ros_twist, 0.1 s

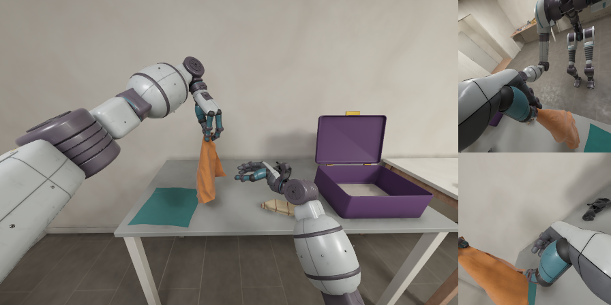R 845 -50 1022, 25 94 -24, 97 -26 0, 44, tips 22 26 153, 30 90 154, 6 91 154. L 840 76 1188, 0 0 -100, 69 72 0, 0, tips 18 -50 153, 33 -59 154, 5 -63 155. Base. Head 0 24. Camera 239 0 1390, 91 0 -41, 0 -100 0

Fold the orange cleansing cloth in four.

right_twist: {linear: {x: 0.009, y: 0.087, z: 0.008}, angular: {x: -0.04, y: -0.01, z: -0.17}}
right_gripper: {position: 0.044}
right_thumb: {thumb_x: 0.000, thumb_y: 0.000, thumb_z: 0.000}
right_index: {index_x: 0.000, index_y: 0.000, index_z: 0.000}
right_middle: {middle_x: 0.000, middle_y: 0.000, middle_z: 0.000}
left_twist: {linear: {x: 0.000, y: 0.000, z: 0.000}, angular: {x: 0.00, y: 0.00, z: 0.00}}
left_gripper: {position: 0.001}
left_thumb: {thumb_x: 0.000, thumb_y: 0.000, thumb_z: 0.000}
left_index: {index_x: 0.000, index_y: 0.000, index_z: 0.000}
left_middle: {middle_x: 0.000, middle_y: 0.000, middle_z: 0.000}
cmd_vel: {linear: {x: 0.000, y: 0.000}, angular: {z: 0.00}}
head: {pan: 0.00, tilt: 0.00}
